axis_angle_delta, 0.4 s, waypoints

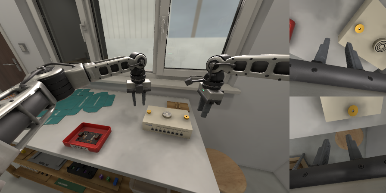R 535 -148 158, 1 0 -100, 100 8 1, 36. L 535 151 159, 0 0 -100, 38 -92 0, 35. Base. Camera 129 22 428, 85 21 -48, 24 -97 0

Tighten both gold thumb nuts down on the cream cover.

right position: -2.2 -2.0 1.6; rotation: -0.15 0.99 -0.06 0.4
left position: -2.2 2.0 1.5; rotation: 0.17 0.98 0.09 0.4
base: 0.0 0.0 0.0
